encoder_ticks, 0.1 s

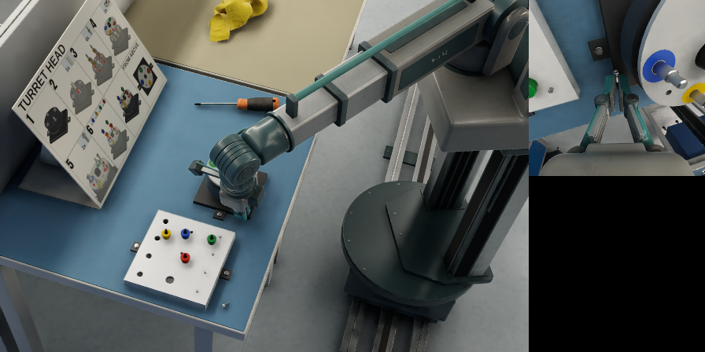R joints -31 84 97 97 -6 -96 63, 579 294 825, -12 -19 -97, -51 -83 23, 3. Torso joints 622. Camera 724 1187 2065, -13 -62 -78, -99 12 7
1692,3007,97,97,1980,956,2761,3,622

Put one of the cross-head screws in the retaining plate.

1692,3007,97,97,1980,956,2761,0,622
